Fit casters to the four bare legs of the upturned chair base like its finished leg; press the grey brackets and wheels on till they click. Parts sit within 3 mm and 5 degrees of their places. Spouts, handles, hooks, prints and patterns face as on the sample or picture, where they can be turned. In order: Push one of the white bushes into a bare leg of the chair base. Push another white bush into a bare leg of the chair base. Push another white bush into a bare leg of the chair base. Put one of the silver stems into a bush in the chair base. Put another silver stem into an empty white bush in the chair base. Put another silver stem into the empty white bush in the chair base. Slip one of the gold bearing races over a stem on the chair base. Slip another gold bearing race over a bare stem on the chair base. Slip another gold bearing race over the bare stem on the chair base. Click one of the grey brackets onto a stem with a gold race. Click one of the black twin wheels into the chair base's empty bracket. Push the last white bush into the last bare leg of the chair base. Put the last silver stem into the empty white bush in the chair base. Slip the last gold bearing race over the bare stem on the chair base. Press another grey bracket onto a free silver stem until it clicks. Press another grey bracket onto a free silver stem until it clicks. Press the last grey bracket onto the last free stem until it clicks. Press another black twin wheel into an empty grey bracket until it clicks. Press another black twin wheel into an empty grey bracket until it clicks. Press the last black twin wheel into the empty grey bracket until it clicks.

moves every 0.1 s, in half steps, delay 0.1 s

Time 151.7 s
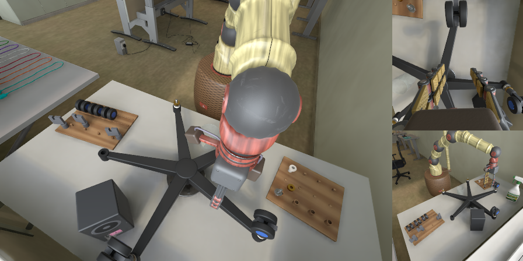C551 R515604289500600500458500409059e530516393

B509476499
hold
hold
hold
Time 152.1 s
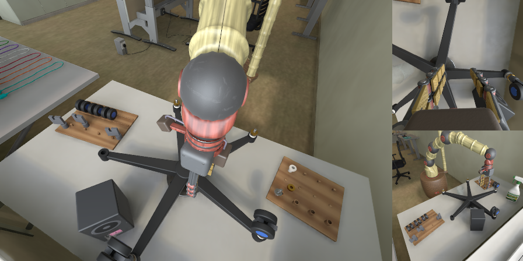C551 R508604293500600500458500409059e524516396

hold
hold
hold
hold
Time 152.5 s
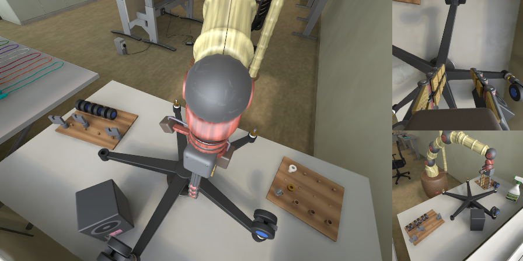C551 R508604293500600500458500409059e523516396

hold
hold
hold
R507496508
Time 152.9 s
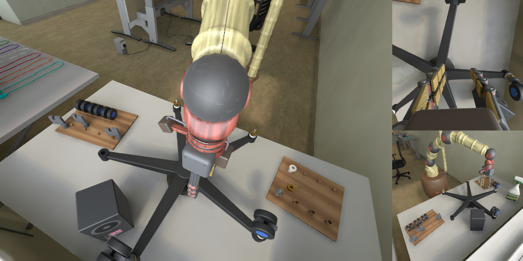C551 R508604293500600500458500409059e523516396

R518498511
R540502518500502500500
R560510526500504500500
R584522537500504500500
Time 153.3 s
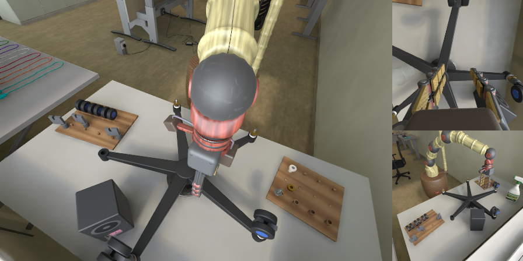C551 R513605295500600500457500410059e527513398

R601534544500504500479
R608540546500506500500
R608542546500506500500
R608544546500506500500
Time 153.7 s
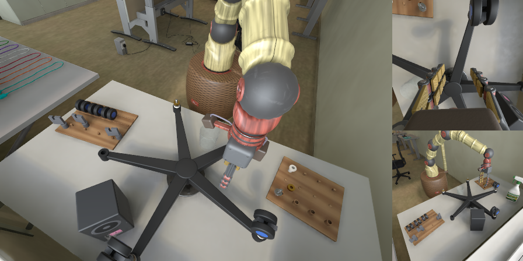C551 R536614304499600500453500412055e536509404

R608546546499504498500
R609548548499504498500
R608546546499506498500
R610546545502506499500
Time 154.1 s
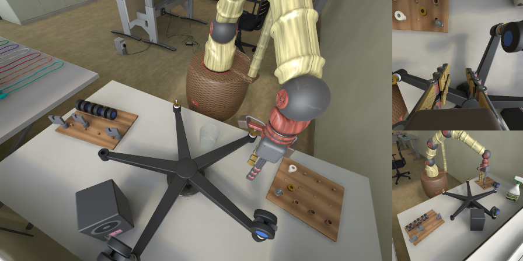C551 R556623311499600499451499413038e546508407

R608548546502506499500
R608550546499504498500
R608550546499504498500
R608548546499506498500
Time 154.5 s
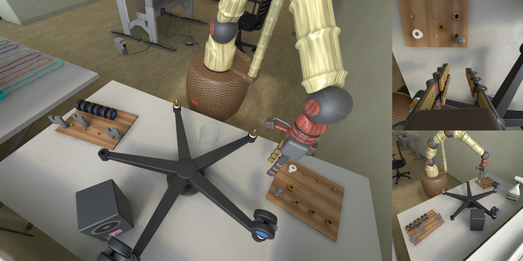C551 R578634320499600500447499415038e557510408

R606550545
R600552540499504498500
R591552537499504498500
R572546531499504498500
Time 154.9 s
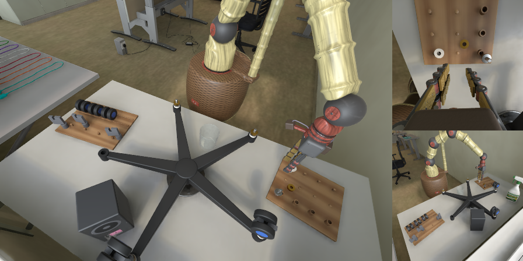C551 R599645328499600500444499417038e568515408

R552538523
R528528514499502498500
R511518509
R501506504
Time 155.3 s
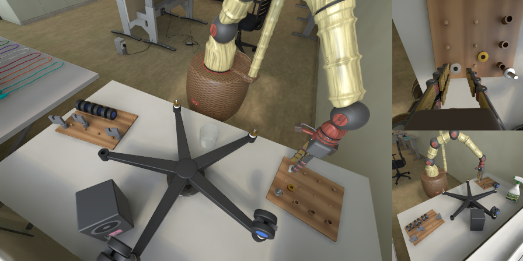C551 R609653332500600500443499418038e572519407

R501498502
hold
hold
hold
R499504504
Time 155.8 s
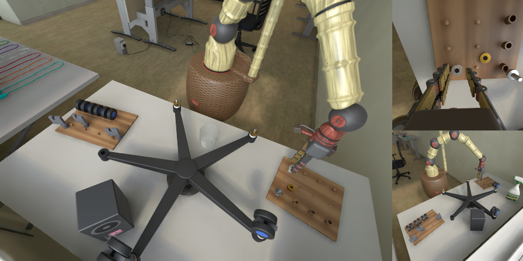C551 R609654332500600499443500418038e572519407

R499514504503500501500
R499520504
R501516502
hold
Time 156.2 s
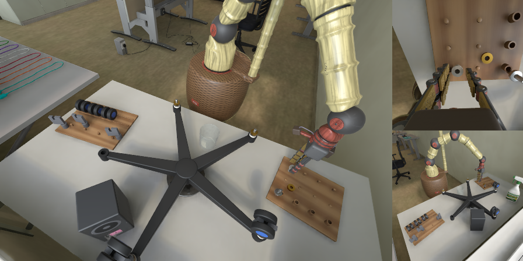C551 R609658332499600501443500418038e573521405

R499498504
hold
R499496503500500500463
hold
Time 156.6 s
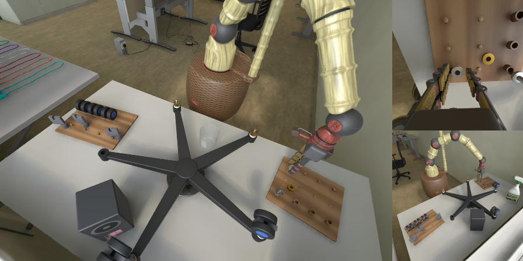C551 R609658333500600501443500418038e573521405

hold
hold
hold
hold
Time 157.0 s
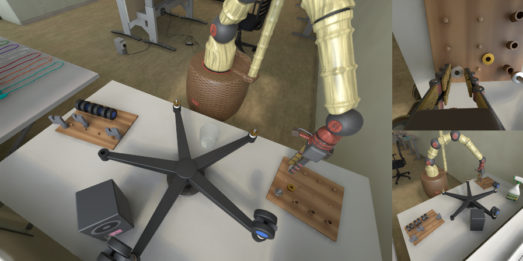C551 R609658332500600501443500418026e573521405

hold
hold
hold
hold
R501474502
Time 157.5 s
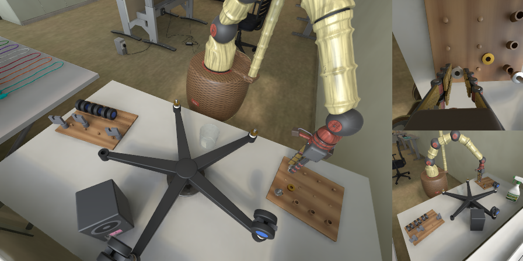C551 R609658332500600501443500418026e573521405

R499454503
R492450503
R479468505498500501500
R457472504
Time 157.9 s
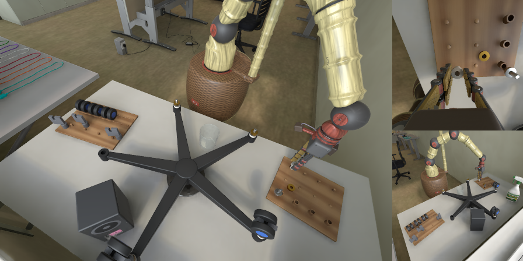C551 R607650332500600500443500418026e571517408

R435464503
R410452503499502503500
R392446505497502503500
R384444505496502506500
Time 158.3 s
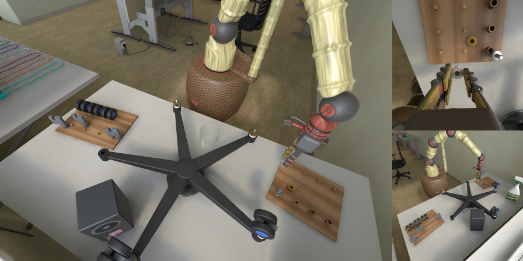C551 R591642333499600499442498419026e561509412

R381446504
R380448502497500505500
R378450501497500505500
R377454504496502506500
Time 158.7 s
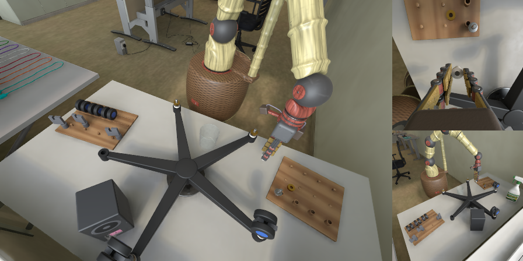C551 R566632333497600496442495419026e550501419

R375460506496502506500
R375470504
R372478503497502505500
R370486502496502506500
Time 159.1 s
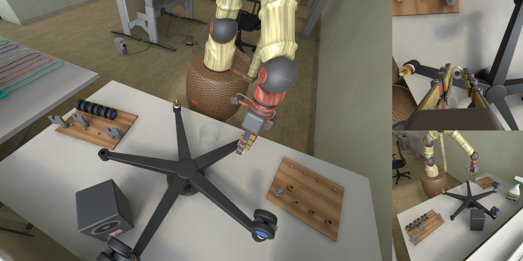C551 R541626333495600494441492420026e539497424

R370488502
R368488504496500506500
R368488504496502506500
R368490504496502506500
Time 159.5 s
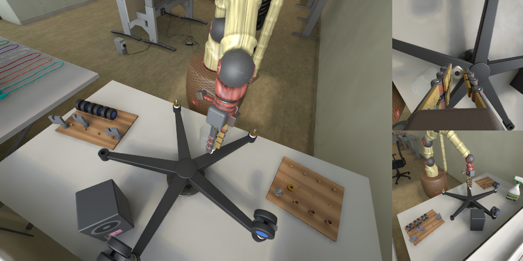C551 R514625333493599491441488420026e530496426

R368490504495502504500
R368490502496502506500
R368490502496502506500
R370494502496500506500
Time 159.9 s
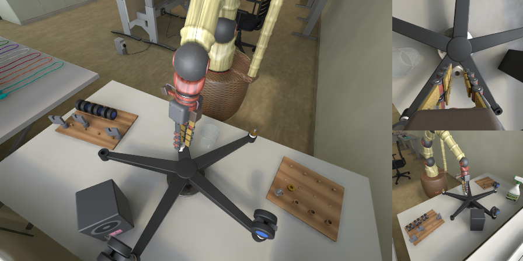C551 R487623334490599488440485422026e520497426

R368496504496500506500
R368500504496502506500
R368500502495502504500
R368502502495502504500
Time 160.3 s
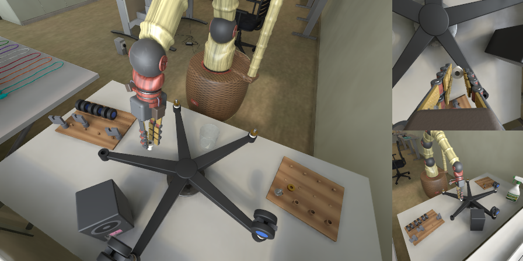C551 R461623334488598486440482422026e509501425

R370502502496502506500
R377506504496502506500
R387510504496502506500
R410514503495500504500
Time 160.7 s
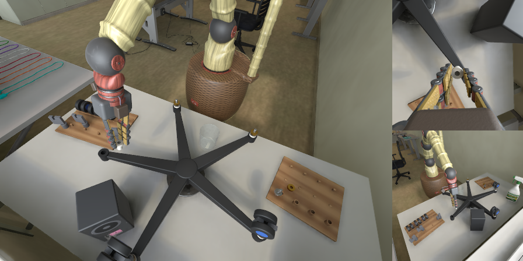C551 R433626335486598483439478424026e497506422

R435516501
R463516502
R484512501499502503500
R497506503
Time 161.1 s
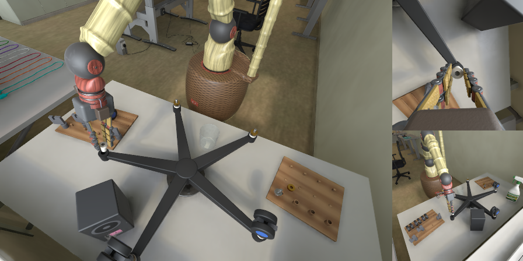C551 R426629334485597482439476424026e492510421

hold
hold
hold
R492504501
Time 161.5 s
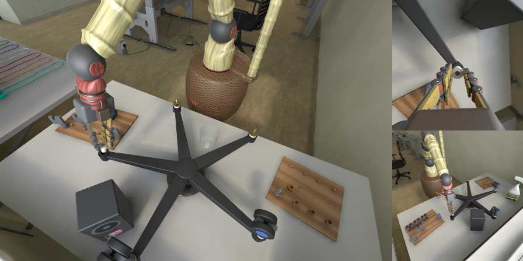C551 R426629334485597482439476424026e492510420

R485508501502500499500
R486514503
R490512501
R497510503
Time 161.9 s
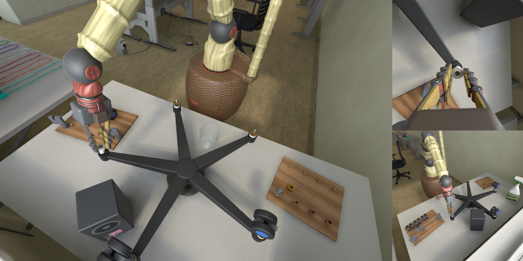C551 R424632334485597483439477424026e490512419

R499504504499500503500
R502500506
R504498505
R504500507
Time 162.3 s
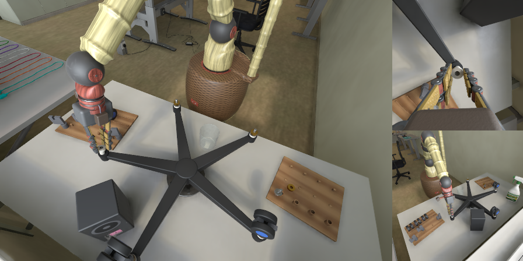C551 R424633334484597482439476424026e490512419

R504500507
R504502507503500497500
R504502505504500494500
R501502502509500490500
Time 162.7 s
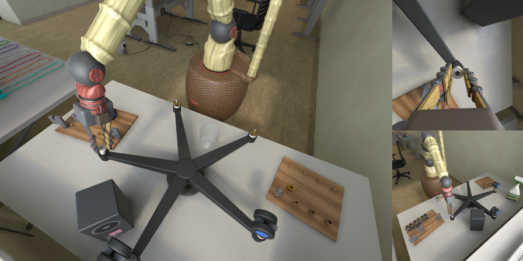C551 R424633334484597483439477424026e490513419

R498504501515500487500
R495506497520500485500
R495508497520500485500
R497510497516500486500
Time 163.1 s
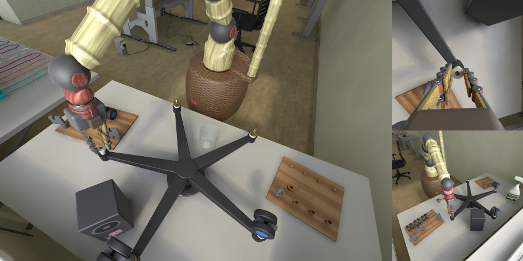C551 R423633333494600496438493422026e485519412

R497512497511500490500
R498508501506500494500
hold
hold
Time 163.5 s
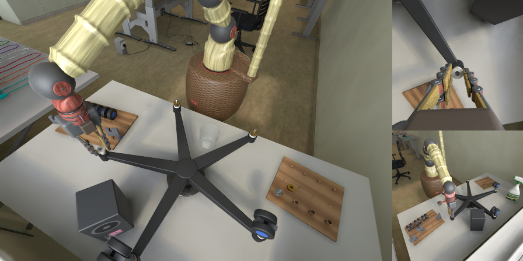C551 R422634333499600501438500422026e482524409

R501502502500500500510
R498498501502500499507
hold
R499496503498500501500
